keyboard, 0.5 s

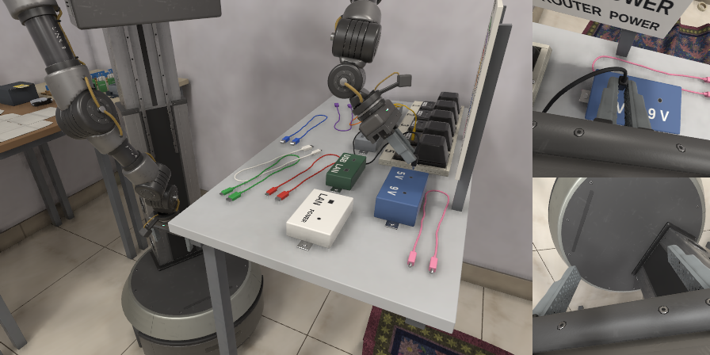R -333 733 911, -5 98 20, -94 -11 32, 110. L 291 337 682, 62 71 -35, -49 0 -87, 10. Base. Camera 1239, -2 48 87, 100 4 0

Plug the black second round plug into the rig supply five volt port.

L> f3 x10
